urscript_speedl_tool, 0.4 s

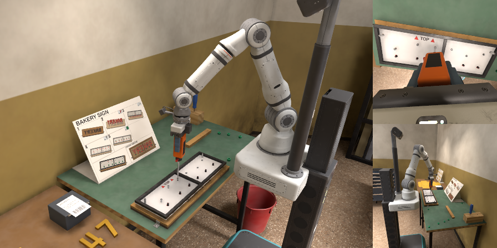R 12 729 1227, 0 100 0, 35 1 94, 42. Base. Camera 1762, 3 45 89, 100 -6 0

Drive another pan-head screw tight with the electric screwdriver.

speedl(in_tool([-0.001, 0.003, 0.015, 0.00, 0.00, 0.00]), a=5)
rq_move(181)
set_base([0.000, 0.000, 0.000])
